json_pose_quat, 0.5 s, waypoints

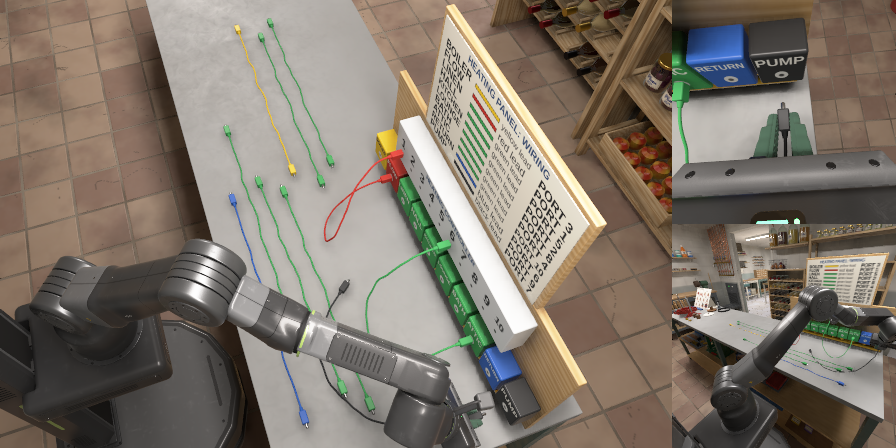R 691 -472 101, 61 -1 -79, -2 -100 0, 13. Base. Camera 377 -622 1178, 18 49 -85, 94 -35 0
{"arm": {"position": [0.691, -0.472, 0.101], "rotation": [0.002, 0.947, -0.007, 0.320], "gripper": 0.013}, "base": [0.000, 0.000, 0.000]}

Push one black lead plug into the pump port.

{"arm": {"position": [0.715, -0.473, 0.091], "rotation": [0.001, 0.947, -0.006, 0.321], "gripper": 0.000}}
